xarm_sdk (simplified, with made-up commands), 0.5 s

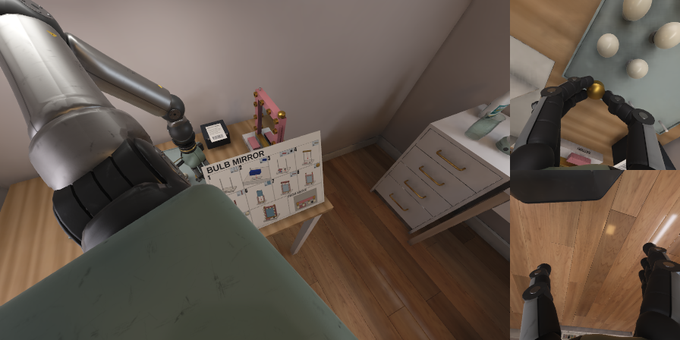R 92 -350 371, 0 -12 -99, 100 4 -1, 126, tips 0 -79 143, 23 77 145, 0 78 144, -23 78 145. L 244 565 835, 2 -4 -100, -17 98 -5, 20, tips 0 19 144, 23 -11 146, 0 -18 146, -23 -88 141. Base. Head 49 53. Camera 101 58 1485, 40 45 -80, 75 -66 0
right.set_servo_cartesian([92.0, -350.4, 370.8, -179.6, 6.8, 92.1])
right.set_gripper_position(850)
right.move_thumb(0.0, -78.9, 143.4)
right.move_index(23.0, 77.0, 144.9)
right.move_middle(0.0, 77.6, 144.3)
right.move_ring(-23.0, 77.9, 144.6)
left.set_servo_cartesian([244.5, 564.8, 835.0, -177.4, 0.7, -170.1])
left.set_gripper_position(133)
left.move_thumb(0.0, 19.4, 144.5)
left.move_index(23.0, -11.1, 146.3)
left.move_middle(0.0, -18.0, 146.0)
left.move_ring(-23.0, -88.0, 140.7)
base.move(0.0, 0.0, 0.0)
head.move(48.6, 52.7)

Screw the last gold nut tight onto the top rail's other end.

right.set_servo_cartesian([92.0, -350.5, 370.8, -179.7, 6.8, 92.1])
right.move_thumb(0.0, -79.5, 142.6)
right.move_index(23.0, 76.9, 145.2)
right.move_middle(0.0, 77.7, 144.3)
left.set_servo_cartesian([247.6, 566.7, 867.1, -177.4, 0.7, -170.3])
left.set_gripper_position(35)
left.move_thumb(0.0, 8.6, 140.4)
left.move_index(23.0, -2.3, 143.0)
left.move_middle(0.0, -9.1, 143.0)
left.move_ring(-23.0, -89.9, 139.8)
base.move(0.0, -0.1, 0.0)
